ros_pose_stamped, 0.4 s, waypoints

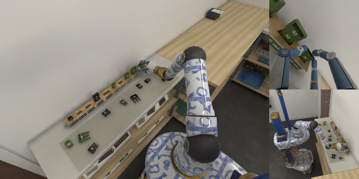R 656 -349 80, 98 -5 -20, 7 -83 55, 31, tips 0 -30 146, 2 1 143, -32 19 147. Base. Camera 101 283 793, 45 -45 -77, -73 -69 -2
pose: {position: {x: 0.6560, y: -0.3485, z: 0.0803}, orientation: {x: 0.747, y: 0.211, z: 0.598, w: 0.202}}
gripper: {position: 0.0309}
thumb: {thumb_x: 0.0000, thumb_y: -0.0305, thumb_z: 0.1458}
index: {index_x: 0.0021, index_y: 0.0011, index_z: 0.1428}
middle: {middle_x: -0.0320, middle_y: 0.0194, middle_z: 0.1475}
base: {forward: 0.0000, left: 0.0000, turn_left: 0.000}

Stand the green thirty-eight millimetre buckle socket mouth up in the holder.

pose: {position: {x: 0.6561, y: -0.3487, z: 0.0795}, orientation: {x: 0.747, y: 0.210, z: 0.598, w: 0.201}}
gripper: {position: 0.0350}
thumb: {thumb_x: 0.0000, thumb_y: -0.0374, thumb_z: 0.1458}
index: {index_x: 0.0019, index_y: 0.0019, index_z: 0.1433}
middle: {middle_x: -0.0319, middle_y: 0.0185, middle_z: 0.1475}
